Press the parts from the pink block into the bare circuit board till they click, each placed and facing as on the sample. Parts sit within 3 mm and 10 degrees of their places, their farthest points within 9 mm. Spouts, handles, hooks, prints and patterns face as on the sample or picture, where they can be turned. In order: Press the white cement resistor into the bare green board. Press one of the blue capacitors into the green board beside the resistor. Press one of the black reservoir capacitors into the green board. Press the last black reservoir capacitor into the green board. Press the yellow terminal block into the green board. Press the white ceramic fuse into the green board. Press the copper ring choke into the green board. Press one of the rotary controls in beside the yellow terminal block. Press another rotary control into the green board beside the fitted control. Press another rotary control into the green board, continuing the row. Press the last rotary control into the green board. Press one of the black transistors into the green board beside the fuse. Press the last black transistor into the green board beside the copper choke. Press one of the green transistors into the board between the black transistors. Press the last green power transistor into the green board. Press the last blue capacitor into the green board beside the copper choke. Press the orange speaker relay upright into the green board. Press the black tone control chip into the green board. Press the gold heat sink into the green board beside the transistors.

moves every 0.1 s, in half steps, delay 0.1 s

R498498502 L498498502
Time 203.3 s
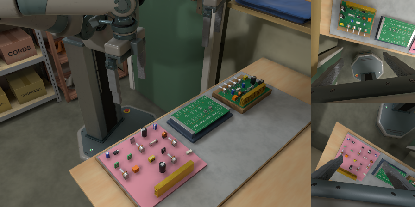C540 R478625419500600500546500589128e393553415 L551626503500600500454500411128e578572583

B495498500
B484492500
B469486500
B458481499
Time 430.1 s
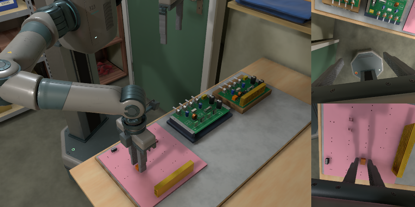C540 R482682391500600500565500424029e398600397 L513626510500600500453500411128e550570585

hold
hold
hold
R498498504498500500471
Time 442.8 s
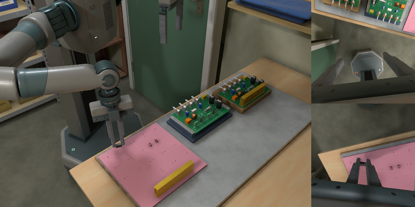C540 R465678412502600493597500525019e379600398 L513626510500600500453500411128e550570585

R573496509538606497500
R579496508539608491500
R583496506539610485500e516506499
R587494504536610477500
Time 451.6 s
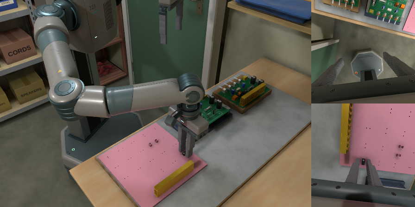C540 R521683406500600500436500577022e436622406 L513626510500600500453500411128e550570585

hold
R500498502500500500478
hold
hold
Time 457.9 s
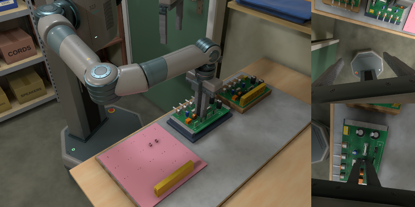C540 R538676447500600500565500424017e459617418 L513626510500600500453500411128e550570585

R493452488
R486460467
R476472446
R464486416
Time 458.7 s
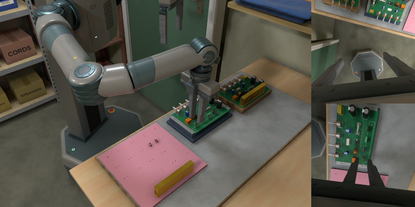C540 R531668429500600500564500423028e448612411 L513626510500600500453500412128e550570585

R434498342
R436496344
R439498350
R444500364
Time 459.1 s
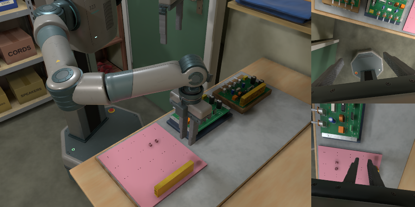C540 R519668400500600501564500423028e434611404 L513626510500600500453500411128e550570585

R451506383
R461514411498498500500
R471518436
R483516463
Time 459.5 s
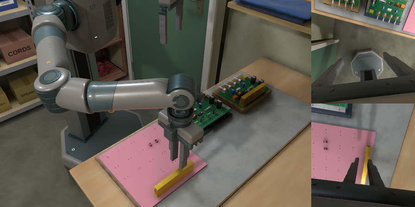C540 R512670382500600501564500423028e429612402 L513626510500600500453500411128e550570585

R493506482
R498500496
hold
hold
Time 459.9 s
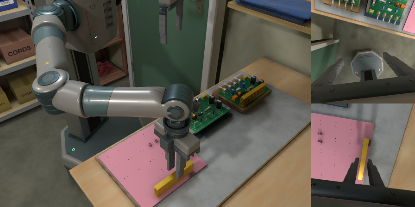C540 R510672378500600500565500424028e429612402 L513626510500600500453500412128e550570585

R498508502
R498518502
R498526502
R498528502
R498522502
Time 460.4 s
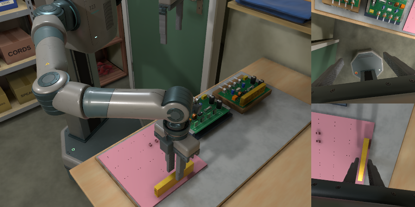C540 R510675378500600500565500424028e429614402 L513626510500600500453500411128e550570585

R498516502
hold
hold
hold
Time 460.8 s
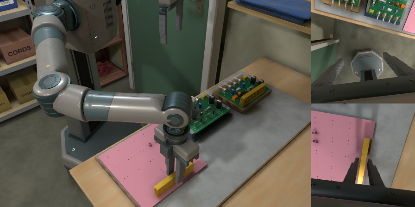C540 R510678378500600500565500424028e428615402 L513626510500600500453500412128e550570585

R498498502500502500472
hold
hold
hold
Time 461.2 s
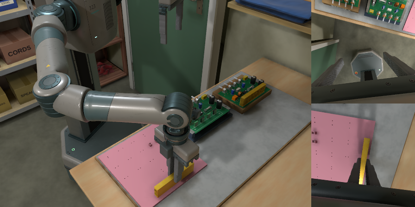C540 R510678378500600500564500423015e428615402 L513626510500600500453500412128e550570585

R500496504
R500494504
R500490504
R498486502
R498486502
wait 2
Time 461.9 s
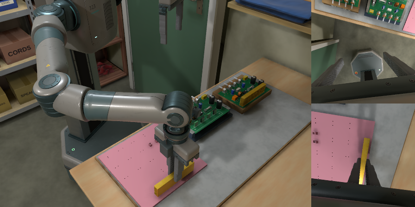C540 R510677378500600500564500423015e428614402 L513626510500600500453500412128e550570585

hold
hold
R505484512500512500500
R510468523500528500500
R519446539498550500500e520474505
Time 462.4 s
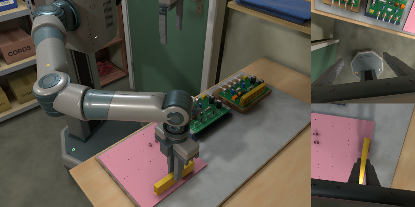C540 R511676378500600500561500421015e429614402 L513626510500600500453500412128e550570585

R526432552498570500500
R533428566500590500500
R538432575500606500500
R542448581500618500500
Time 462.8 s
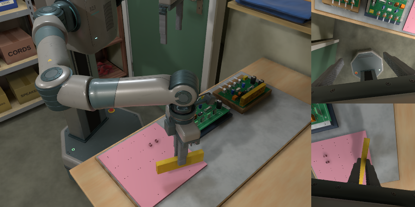C540 R516665388500600500518500402015e433609403 L513626510500600500453500411128e550571585

R544464585500624500500
R544480585500626500500
R545490587500626500500
R545494587500626500500
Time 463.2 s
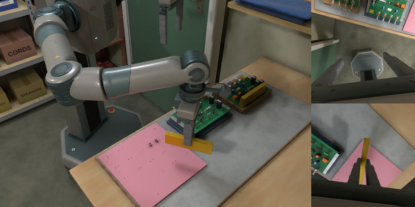C540 R523660401500600500450500413015e440608406 L513626510500600500453500411128e550571585

R547496587500626498500
R547496587500626498500
R547498589500628498500
R547498591500628500500
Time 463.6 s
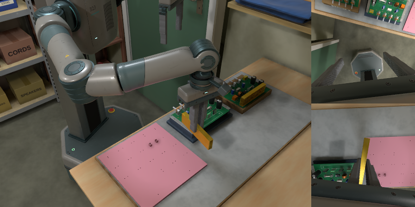C540 R530660413500600500409500459015e445609409 L513626510500600500453500411128e550571585

R547498589500630500500
R547496589500630500500
R542500583500622500500
R538504575500610500500
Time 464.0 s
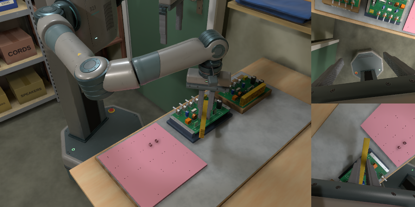C540 R539660429500600500407500538015e457610416 L513626510500600500453500411128e550571585

R531512562502590500500
R523518546500568498500
R514516531500544498500
R507510518500524500500
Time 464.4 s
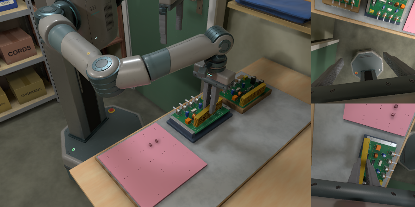C540 R544663438500600500432500573015e462612420 L513626510500600500453500412128e550571585

hold
R500498504500504500500
hold
hold
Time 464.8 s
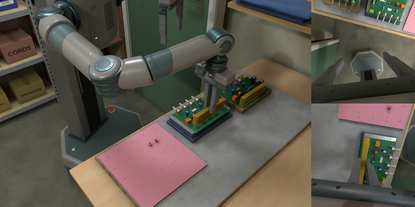C540 R544664438500600500435500576015e463613420 L513626510500600500453500412128e550571585

R498506502
R498514502
R496524502
R496526502
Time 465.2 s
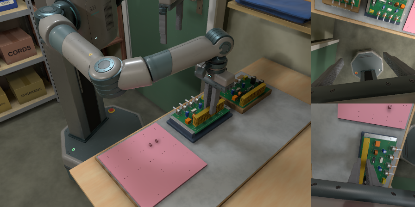C540 R544666439500600500435500576015e462614420 L513626510500600500453500411128e550571585

R496524504
R498518504
R498512502
R498508502
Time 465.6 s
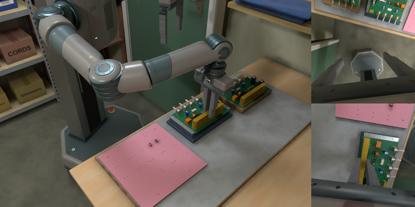C540 R544670439500600500435500576015e462616420 L513626510500600500453500411128e550571585

R498508502
R498506502
R498504502
hold
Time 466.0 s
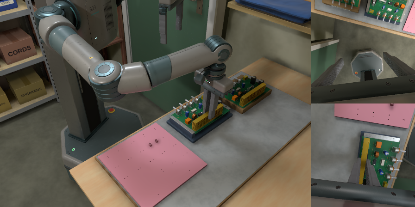C540 R544671439500600500435500576015e462616420 L513626510500600500453500412128e550571585

hold
R498508502
R498514502
R498520502
R498524502
R498528502
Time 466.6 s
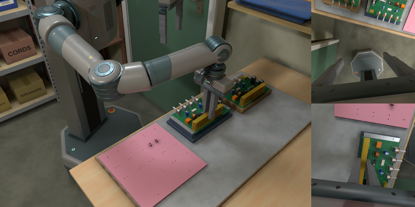C540 R544671439500600500435500576015e462617420 L512626510500600500453500412128e550571585

hold
R498530502
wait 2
R498534502
R498538502
R498540502
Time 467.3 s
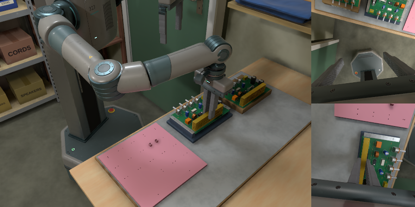C540 R544671439500600500436500576015e462617420 L512626511500600500453500411128e550571585

R498542502
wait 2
R498522502
R498506502
R498502502
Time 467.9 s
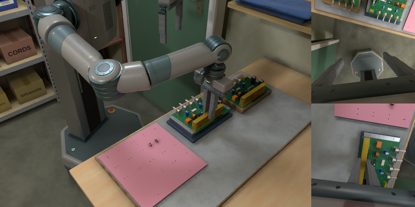C540 R544671439500600500436501576015e462617420 L512626511500600500453500411128e550571585

R498500502500500500510
R498500502500500500508
hold
hold
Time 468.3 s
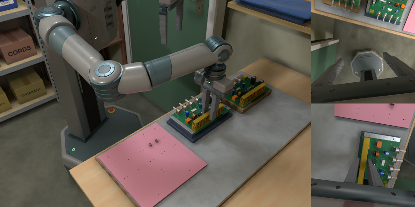C540 R544671439500600500435500576023e462617420 L513626510500600500453500411128e550571585

R496494502
R498484502
R498474502
R498466502
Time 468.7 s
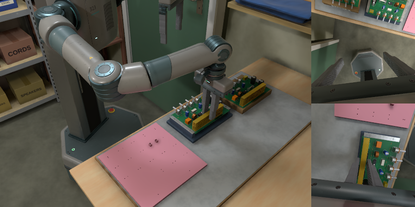C540 R544670439500600500435500576023e462616420 L513626510500600500453500412128e550571585

R498466502
hold
hold
R498498502
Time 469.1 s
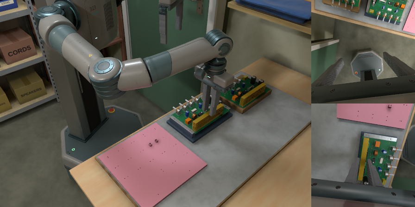C540 R544666439500600500435500576023e462614420 L513626510500600500453500412128e550571585

R498500502500500500477
hold
hold
hold
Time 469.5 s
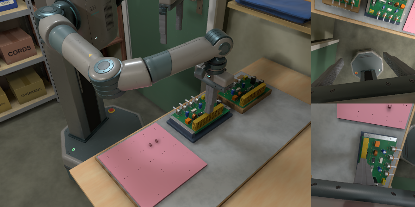C540 R544666439500600500435500576000e462614420 L513626510500600500453500411128e550571585

hold
R498502500
R498506500
R498510502
R500510502
hold
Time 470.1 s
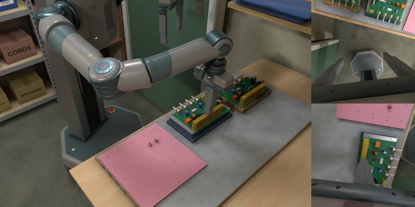C540 R544667439500600500435500576000e462614420 L513626510500600500453500411128e550571585

hold
hold
R500514502
R498526502
R498538502
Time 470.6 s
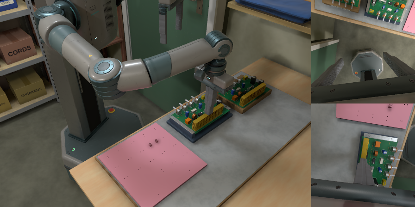C540 R544667439500600500435500576000e462615420 L513626510500600500453500412128e550571585

R498548502
R498554502
R498558502
hold
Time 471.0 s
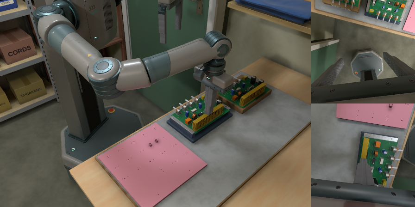C540 R544667439501600499436501576000e462615420 L512626511500600500453500412128e550571585

hold
hold
R500532502
R500508502
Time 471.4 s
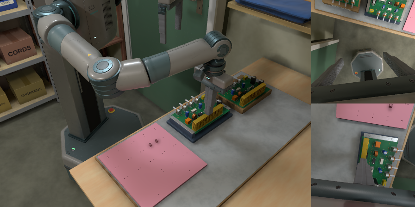C540 R544667439501600499436501576000e462615420 L512626511500600500453500411128e550572585

R500498502
R496490502
R486478499
R467462494
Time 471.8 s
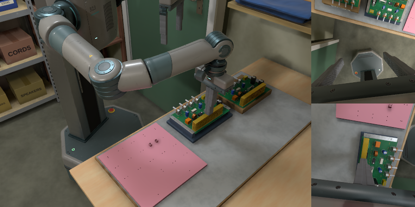C540 R544667439500600500435500576000e462615420 L513626510500600500454500411128e550571585

R439440486e455464465
R414426480500500500540e432440451
R388420472500500500540e403420439 Le504504500
R367424466500500500540e379416435
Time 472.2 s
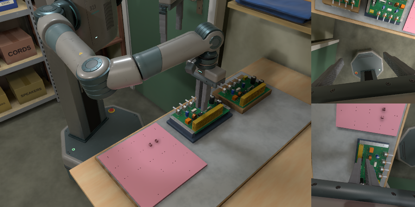C540 R532656435501600499435501576040e451606412 L513626510500600500453500412128e550570585

R349442463500500502530e363436436
R341460462e355460443
R339478462502500502500e354486451
R345490461
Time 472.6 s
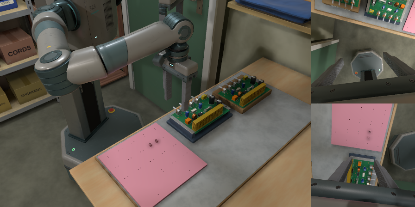C540 R510649430501600499435501576070e434598404 L513626510500600500453500412128e550571585

R359496466
R380498471
R406498479
R431498485
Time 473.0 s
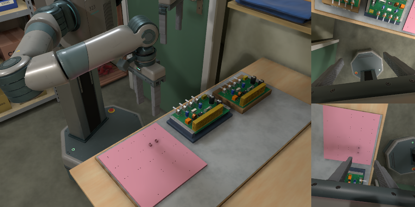C540 R486648423501600500435501576070e407599398 L512626510500600500453500411128e550571585

R459498493
R480498497
hold
hold
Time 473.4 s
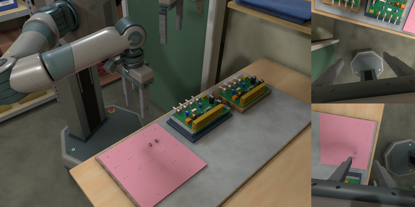C540 R481648422501600500435501576070e402599397 L513626510500600500453500411128e550571585

hold
hold
hold
hold
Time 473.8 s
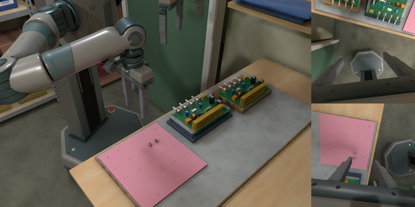C540 R481648422500600500435500576070e402599397 L513626510500600500453500411128e550571585

hold
hold
hold
hold
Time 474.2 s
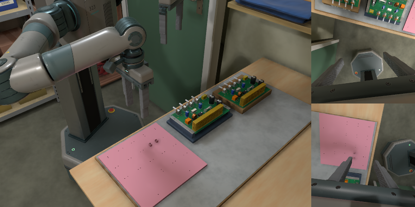C540 R481648422500600500435500576070e402599397 L513626510500600500453500412128e550571585

done
